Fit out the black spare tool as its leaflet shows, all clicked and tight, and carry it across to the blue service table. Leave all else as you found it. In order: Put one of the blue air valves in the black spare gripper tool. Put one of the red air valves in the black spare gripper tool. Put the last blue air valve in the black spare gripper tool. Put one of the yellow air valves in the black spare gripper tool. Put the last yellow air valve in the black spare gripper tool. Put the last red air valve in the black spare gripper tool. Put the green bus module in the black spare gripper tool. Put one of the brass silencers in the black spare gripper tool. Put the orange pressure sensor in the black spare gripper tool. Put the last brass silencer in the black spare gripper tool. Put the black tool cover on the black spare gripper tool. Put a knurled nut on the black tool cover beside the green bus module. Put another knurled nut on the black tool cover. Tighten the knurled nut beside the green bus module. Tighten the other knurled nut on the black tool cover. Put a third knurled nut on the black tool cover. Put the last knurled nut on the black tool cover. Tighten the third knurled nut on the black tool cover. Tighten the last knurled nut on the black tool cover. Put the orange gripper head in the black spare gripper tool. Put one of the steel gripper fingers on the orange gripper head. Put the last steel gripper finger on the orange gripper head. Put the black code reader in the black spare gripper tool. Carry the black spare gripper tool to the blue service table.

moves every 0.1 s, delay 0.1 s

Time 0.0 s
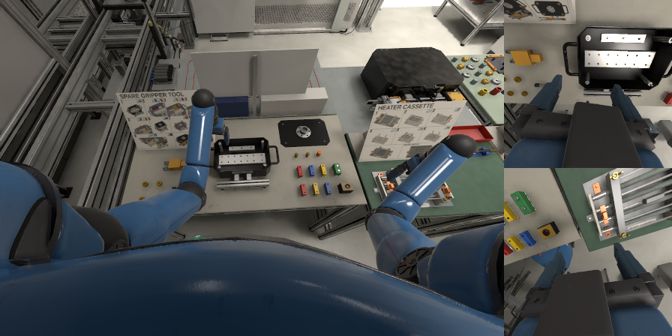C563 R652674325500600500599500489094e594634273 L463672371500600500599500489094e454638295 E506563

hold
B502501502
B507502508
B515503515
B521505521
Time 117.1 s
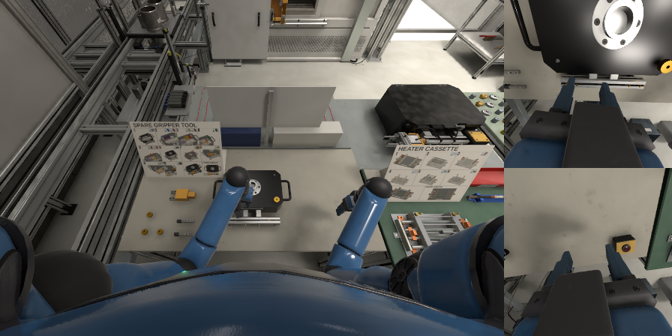C559 R602695315499600500600501499065e559651250 L485691323500600500600500498048e451651253 E500558

L443501487500462501500
L442501487500462501500
L442500487500462500500
L443500487500461501500
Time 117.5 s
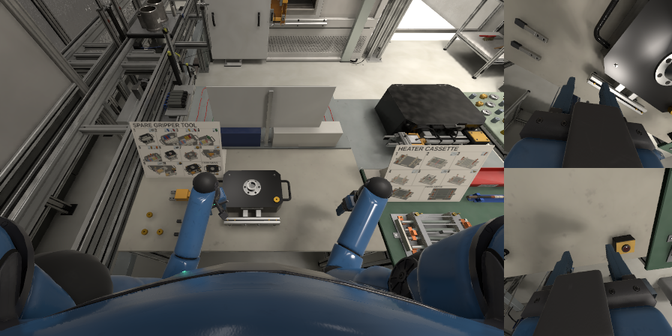C559 R602695315499600500600501499065e559651250 L463691318501600500588500547048e447651243 E500558

L443501488500461501500
L442501488500462501500
L442502487500462501500
L443504487500462501500
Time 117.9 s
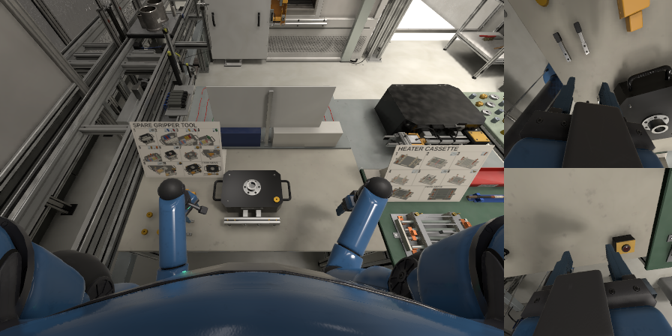C559 R602695315499600500600501499065e559651250 L438691313501600500548500588048e448651236 E500558

L443507488500462501500
L443512488500463501500
L445517488499464502500
L453524490499469502500
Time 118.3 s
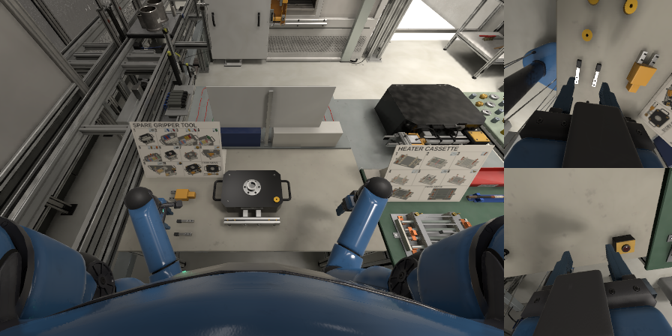C559 R602695315499600500600501499065e559651250 L413696307501600500493500600048e451651238 E500558

L462529492500475501500
L473530494500483501500
L483528497500490501500
L491524499500494501500
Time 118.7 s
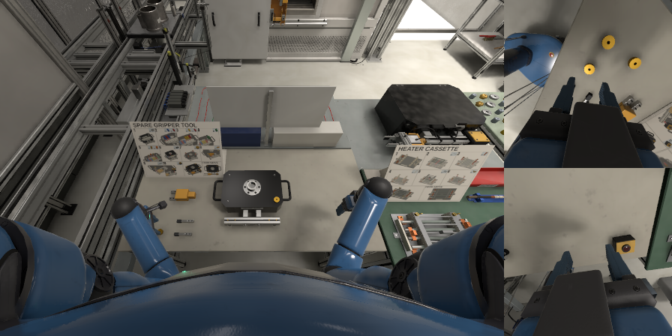C559 R602695315500600500600500499065e559651249 L399708304501600500461500592048e449651242 E500558

L497519499
L499511499
hold
hold
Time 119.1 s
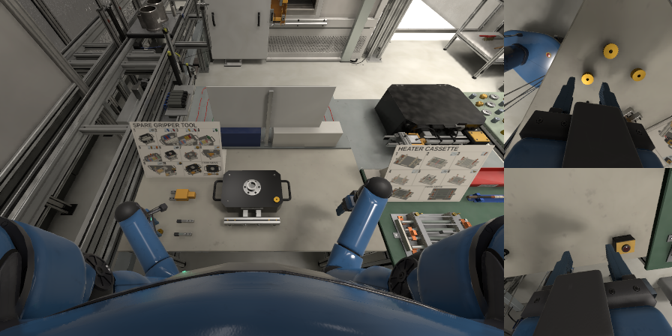C559 R602695315500600500600500499065e559651249 L397715304500600500457500590048e449651243 E500558

hold
L500509500
L500518500
L500520499
L500517499
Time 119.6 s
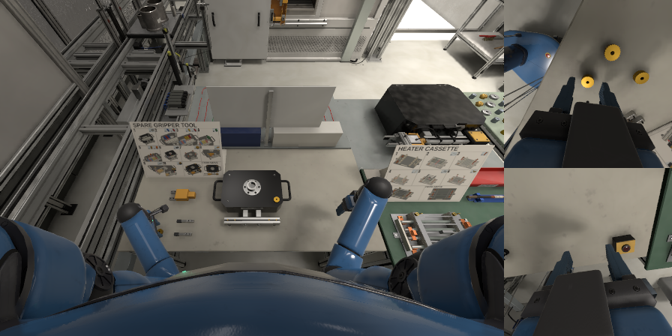C559 R602695315500600500600500499065e559651250 L397719304500600500457500590048e448651244 E500558

L500510500
hold
hold
L500499500500500500464
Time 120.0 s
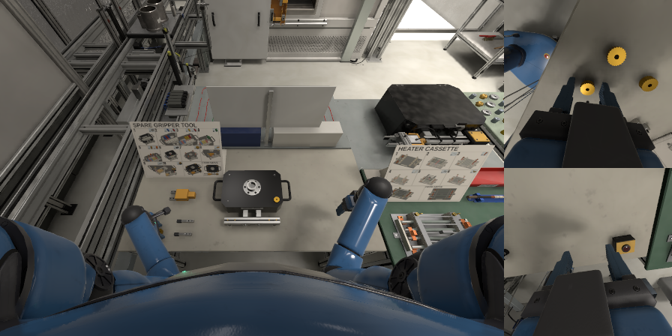C559 R602695315500600500600500499065e559651250 L397723304500600500457500590048e448651244 E500558

hold
hold
hold
hold
hold
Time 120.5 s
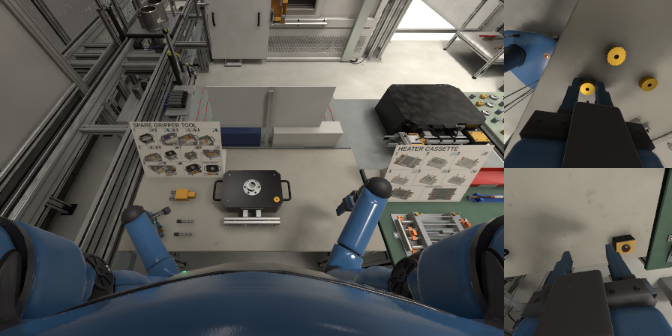C559 R602695315500600500600500499065e559651250 L397723304500600500457500590026e448651244 E500558

hold
hold
R493498501500491500500 L501489500
R485496503500481500500 L503477501500499500500
R480496505500474500500 L507467505500498500500
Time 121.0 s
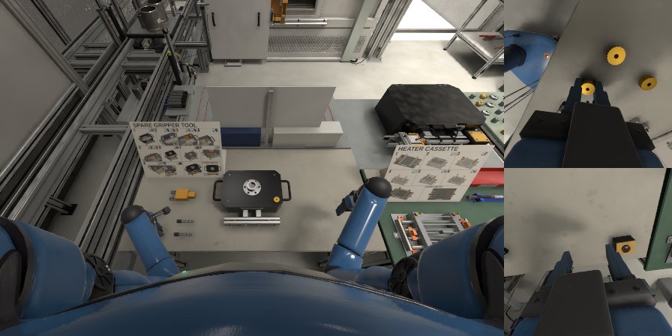C559 R600694316500600500600500509065e558651249 L397720304500600500457500590025e449651243 E500558

R476497506500469500500 L513463510500497500500
R471498506500463500500 L522462519500494500500
R467499507500458500479 L531465526500492499500
R464499508500454500500 L537473531500491499500
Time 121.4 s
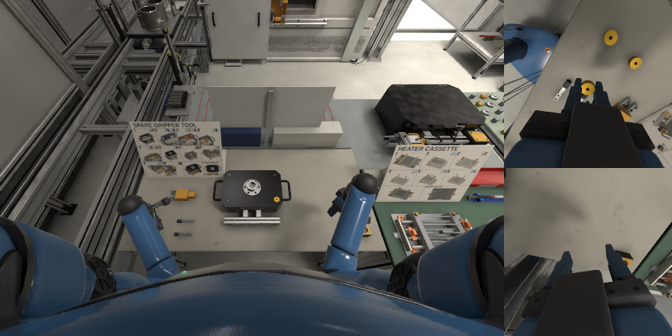C559 R590693318500600500587500550065e557651248 L403706309499600500452499588025e449651243 E500558

R462500509500451500500 L541481534500490499500
R461500509500450501500 L543487536500489499500
R461499509500450501500 L544492537500488499500
R461499509500451501500 L545496537500488499500
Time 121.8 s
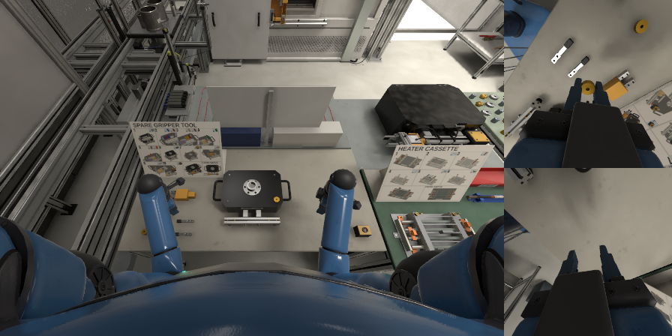C559 R573693322501600500531500595044e556651246 L421697323499600500440500580025e446651248 E500558

R461500509500451501500 L545498537501489500500
R462500509500450501500 L545499538501489500500
R462500509500451501500 L545500538501488499500
R463500508500453501500 L546500538500488499500
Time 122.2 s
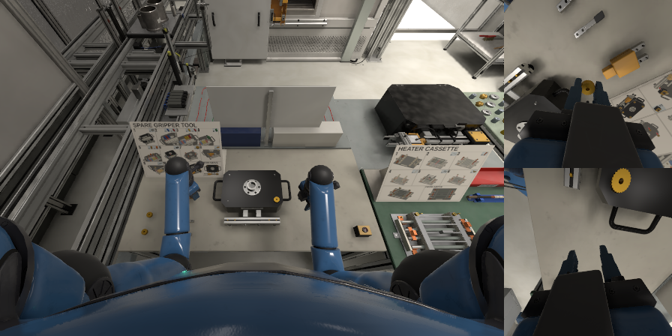C559 R554693326501600500448501586044e555651249 L443695341499600500425500566025e447649264 E500558

R465500508500455501500 L545500537500489499500
R469500507500460501500 L542500535501490500500
R473500506501466501500 L539500532501490500500
R477500505501470500500 L534500527501491499500
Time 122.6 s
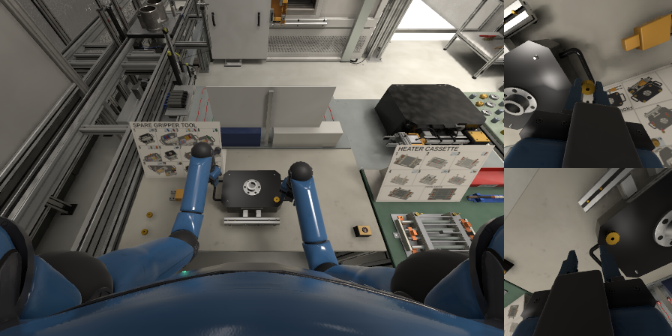C559 R541693329500600499410501543044e554651252 L460696354499600500416500555025e451646275 E500558

R480500505500474500500 L528500523501493499500
R483500504500478501500 L522500518500495500500
R486500503500483501500 L516500513500496500500
R492500501500490500500 L509500507
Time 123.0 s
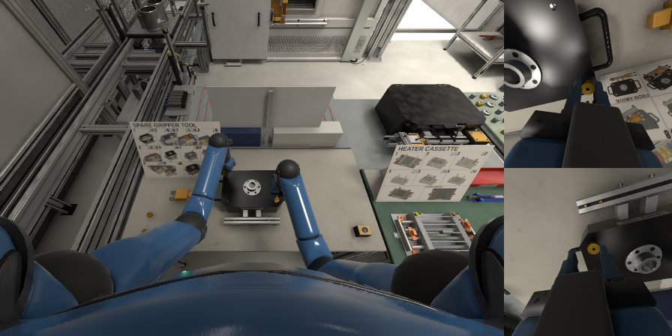C559 R531693332500600500400500500044e552650256 L473696365499600499411500545025e457639288 E500558

R497500500 L503500502
hold
hold
hold
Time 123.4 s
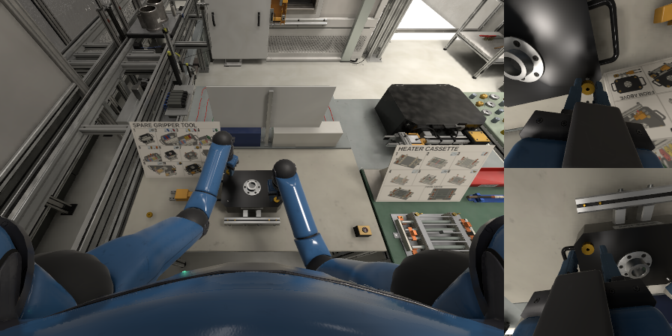C559 R529693332500600500400501494044e552650257 L475696366500600500410500544025e457639288 E500558

hold
R501500500
hold
hold
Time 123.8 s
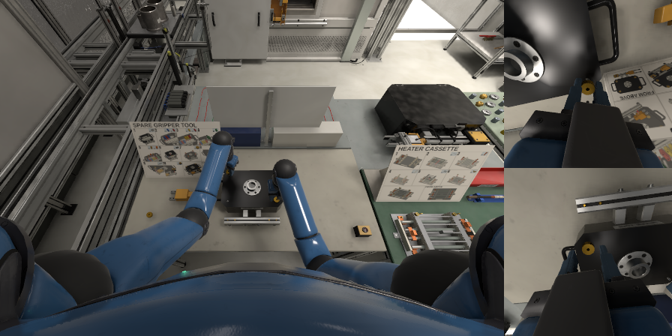C559 R530693332500600500400500494044e552650257 L475696366500600500410500544025e457639288 E500558

hold
L500503500
L501507500500499500500
L501508500
L500507500
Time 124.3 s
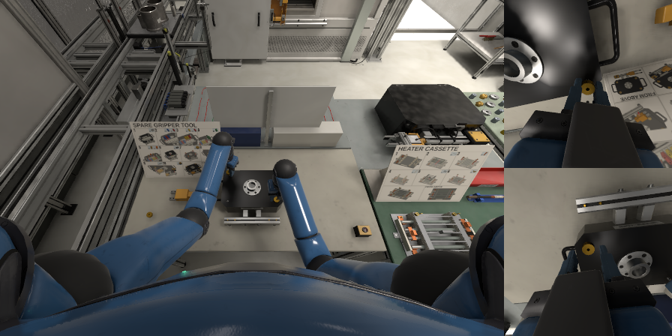C559 R530693332500600500400500494044e552650257 L475698367500600500410500543025e457639289 E500558

L500505500
L500505500
hold
hold
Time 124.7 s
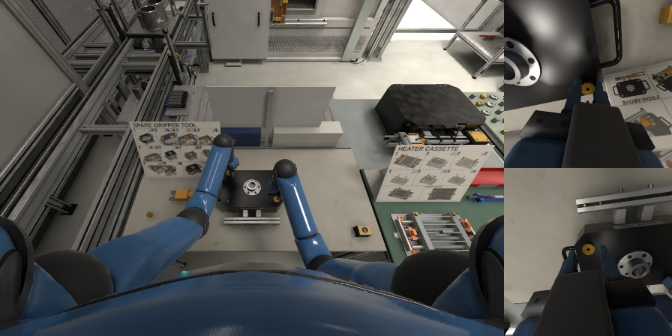C559 R530693332500600500400500494044e552650257 L475700367500600500410500543025e457639289 E500558

hold
R500507501
R500514501
R500516500
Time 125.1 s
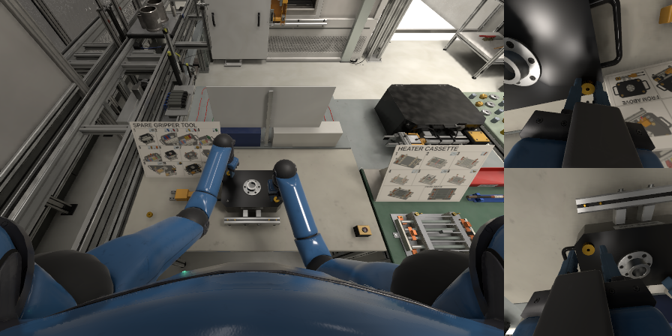C559 R530695332500600500400500494044e552650257 L475700367500600500410500543025e457639289 E500558

R500514500
R500508500
hold
hold
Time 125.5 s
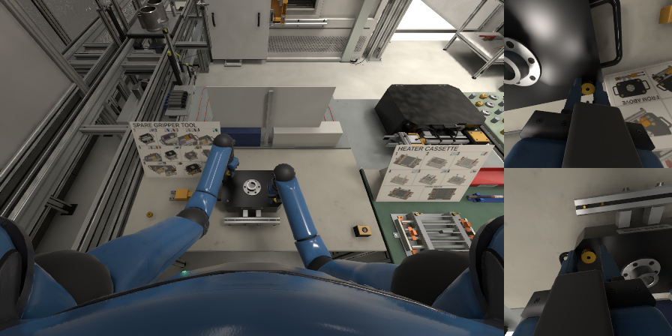C559 R530700332500600500400500494044e552650256 L475700367500600500410500543025e457639289 E500558

R500500501500500500468
hold
hold
hold
hold
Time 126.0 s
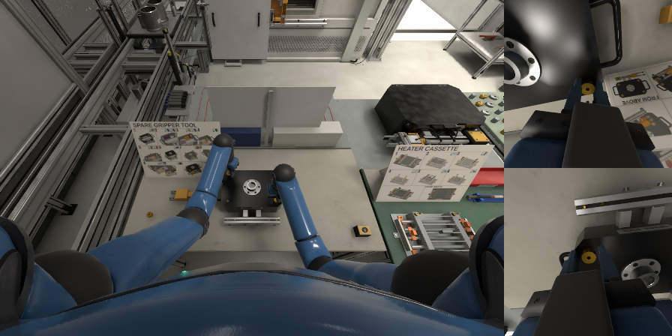C559 R530700332500600500400500494032e552650256 L475700367500600500410500543025e457639289 E500558

hold
hold
hold
R500500501500523500500 L499502500500523500500
R500500501500546500500 L499502500500547500500
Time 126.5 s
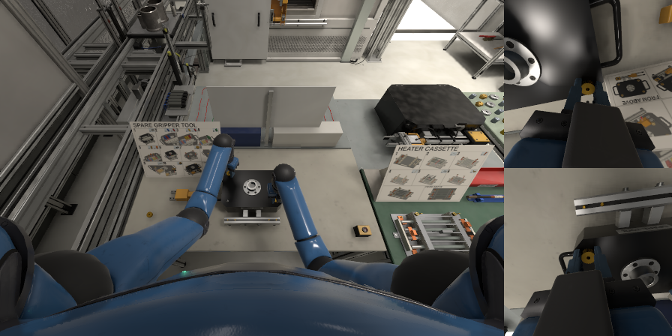C559 R530700332500600500400500499025e552650256 L475700367500600500412500547025e458639289 E500558

R500500500500554500500 L500501500500555500500
R501500500500555500500 L500501500500555500500
R501500500500555500500 L500501500500555500500
R501500500500555500500 L500501500500555500500
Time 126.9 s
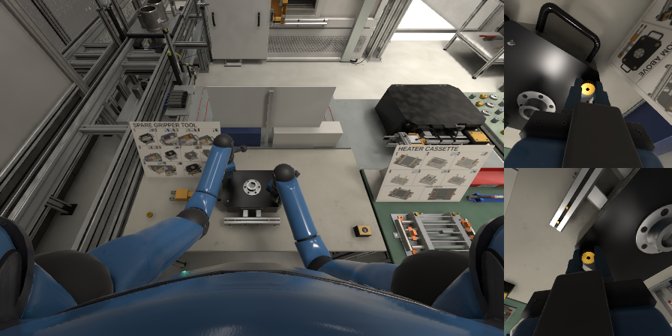C559 R530700332500600500430500572025e552650256 L475700367500600500474500597025e458639289 E500558

R501500500500555500500 L499501500500555500500
R501500500500555500500 L499501500500555500500
R501500500500555500500 L499501500500555500500
R501500500500555500500 L500501500500555500500
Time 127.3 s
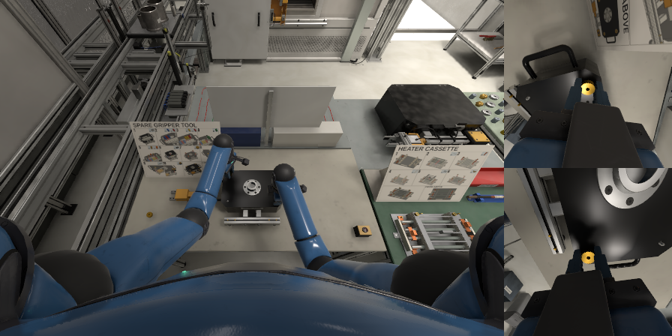C559 R529700332500600500517500599025e552650256 L475700367500600500562500578025e457639288 E500558

R501500499500555500500 L500501500500555500500
R501500499500555500500 L500501500500555500500
R501500499500555500500 L500501500500555500500
R501500499500555500500 L499501500500555500500
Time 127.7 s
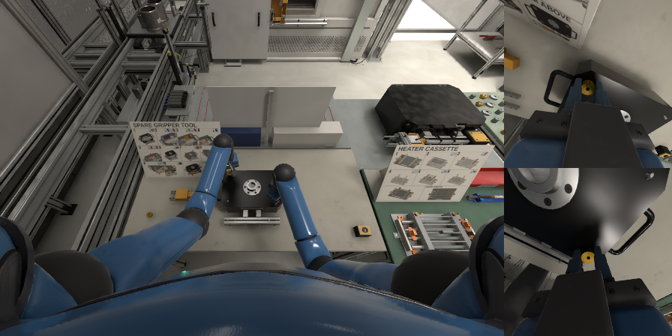C559 R530700332500600500578500562025e552650256 L475700366500600500599500517025e457639288 E500558

R501500499500555500500 L499501500500555500500
R501500499500555500500 L499501500500555501500
R500500499500554500500 L500501500500555501500
R500500498500554500500 L500501500500555500500
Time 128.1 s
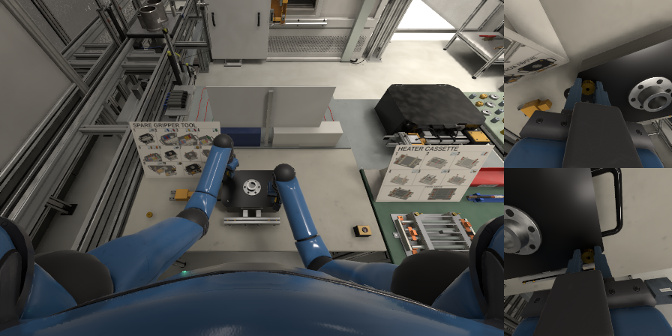C559 R530700332500600501599500483025e552650256 L475700367500600500579500438025e457639288 E500558

R500500499500554500500 L500501500500555500500
R500500499499555500500 L499501500500555500500
R500500499500555500500 L499501500500555500500
R500500499500555500500 L500501500500555500500
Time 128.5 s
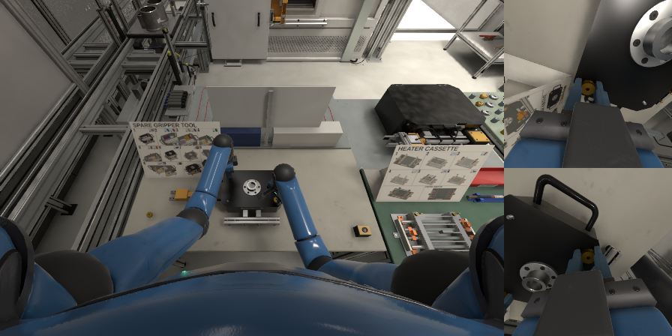C559 R530700332500600500554500416025e552650256 L475700367500600500507500400025e457639289 E500558

R500500499500555500500 L500501500500555500500
R499500499500554500500 L500501500500555500500
R499500499500554501500 L499501500500555500500
R499500500500554501500 L499501500500555500500
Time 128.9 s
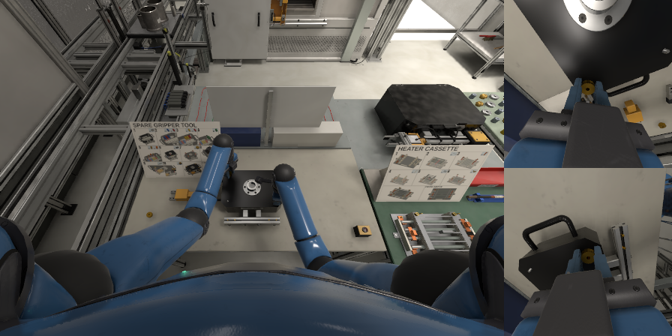C559 R530700332500600500474500403025e552650256 L475700367500600500431500428025e457639289 E500558

R499500500500555500500 L500501500500555500500
R500500500500551500510 L500501500500551500510
R500500500500531500509 L500501500500532500509
R500500500500511500500
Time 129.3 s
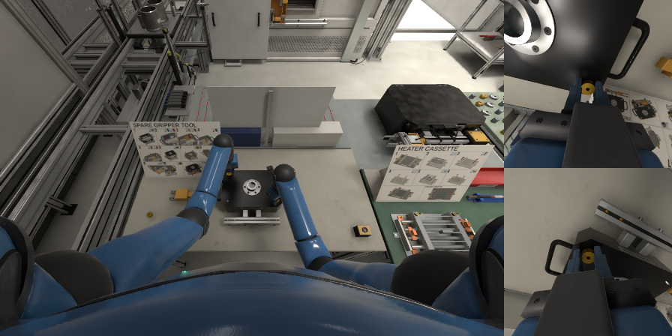C559 R530701332500600500415500448025e552650256 L475700367500600500400500496026e457639289 E500558

L500500500500502500500
hold
hold
L500500500
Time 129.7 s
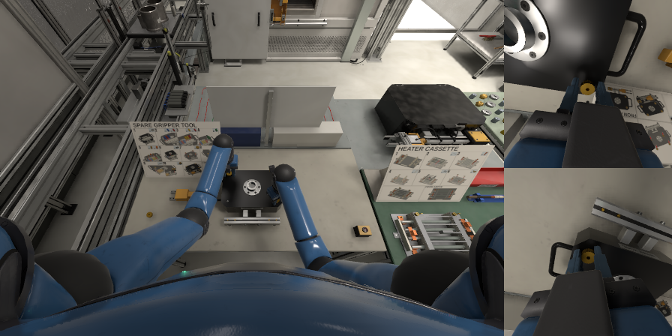C559 R530700332500600500413500451025e552650256 L475701366500600500400500500034e457639289 E500558

hold
hold
hold
R500500500500477500500 L500499500500477500500
R500500500500454500500 L500499500500453500500
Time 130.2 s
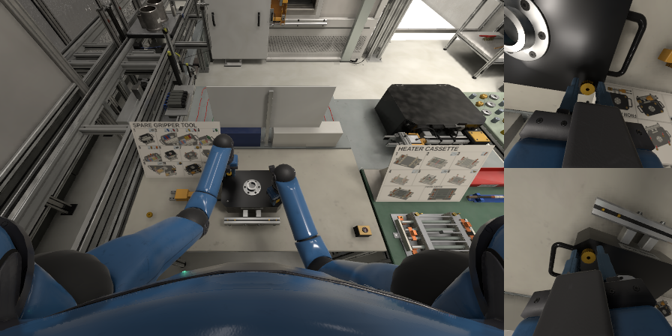C559 R530701332500600500415500447034e552650255 L475701366500600500400500496034e457639289 E500558

R500500500500446500500 L500499500500446500500
R500500500500445500500 L500499500500446500500
R500499500500446500500 L500499500500445500500
R500499500500446500500 L500500499500445500500
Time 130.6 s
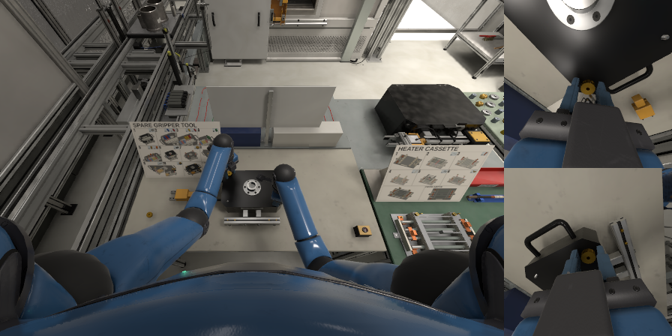C559 R530701332500600500481500402034e552650256 L475700367500600500435500424034e457639289 E500558

R500500500500445500500 L500500499500446500500
R500500499500445500500 L500500500500446500500
R500500499500446500500 L500500500500445500500
R500500500500446500500 L500500500500445500500
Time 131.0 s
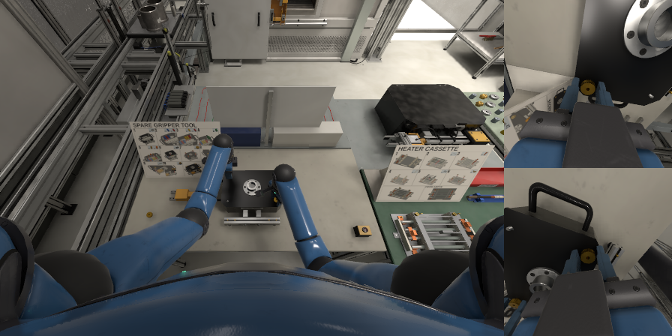C559 R530701332500600500567500426034e552650255 L475700367500600500523500403034e457639289 E500558

R500500500500446500500 L500500500500446500500
R500499500500445500500 L500500499500446500500
R500500500500445500500 L500499499500445500500
R500500500500446500500 L500499500500445500500
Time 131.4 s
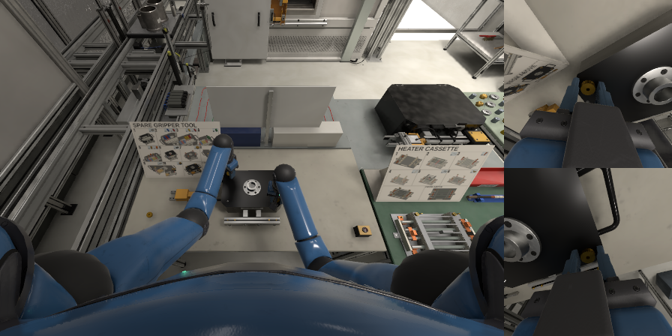C559 R530701332500600500599500490034e552650255 L475700366500600500582500443034e457639288 E500558

R500500499500446500500 L500500500500446500500
R500499500500446500500 L500500500500446500500
R500499500500445499500 L500500500500445500500
R500500500500445499500 L500500500500445500500
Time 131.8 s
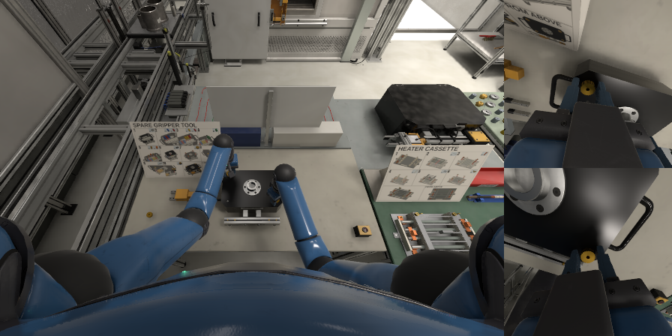C559 R530700332500600500575500566034e552650256 L475700367500600500597500522034e457639288 E500558

R500500500500445500500 L500500500500446500500
R500500500500446500500 L500499500500446500500
R500500499500446500500 L500499499500445500500
R500500499500445500500 L500499500501445500500
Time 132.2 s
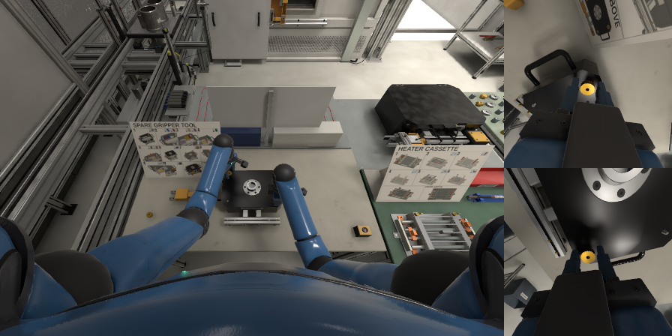C559 R530701332500600500501500600034e552650256 L475700367500600500549500587034e457639289 E500558

R500499500500445500500 L500500500501446500500
R500499500500446500500 L500500500500446500500
R500500500500446500500 L500500499500445500500
R500500500500446500500 L500500500500445500500
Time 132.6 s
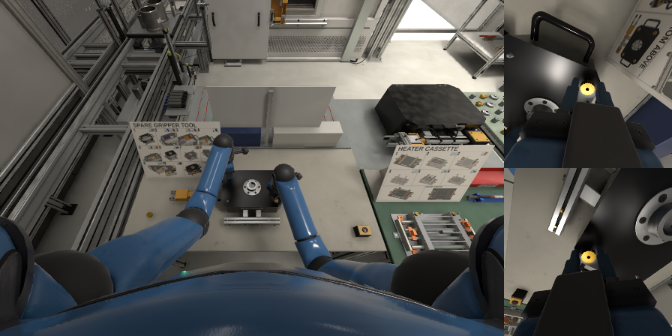C559 R530701332500600500420500560034e552650256 L475700367500600500458500591034e457639289 E500558

R500500500500446500500 L500500500500446500500
R500500500500449500500 L500499500501450500500
R500500500500468500500 L500499500501468500500
hold
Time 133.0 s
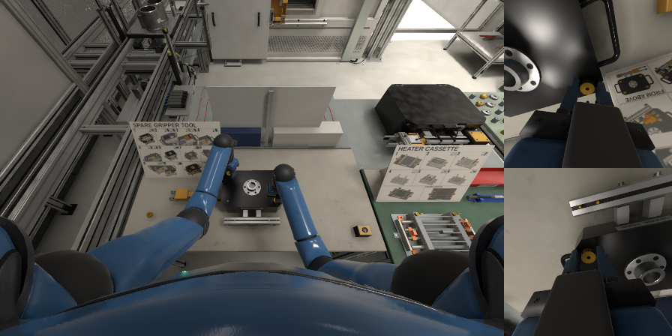C559 R530701332500600500400500498034e552650256 L475700367500600500412500547034e457639289 E500558

hold
R500499500500500500478 L500500499500500500478
hold
L500500500
R500500499
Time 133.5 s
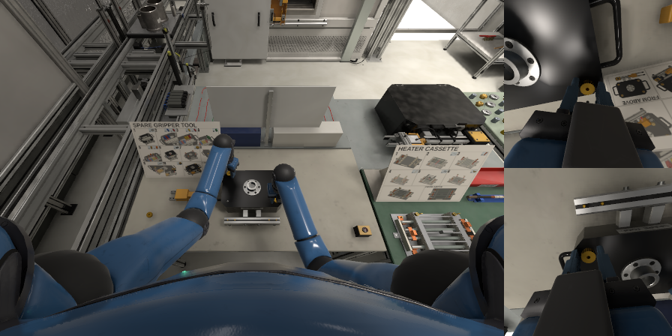C559 R530701332500600500400500494030e552650256 L475700366500600500410500543033e457639288 E500558

hold
hold
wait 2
R500500499500523500500 L500500500500523500500
R500500499500546500500 L500500500500547500500
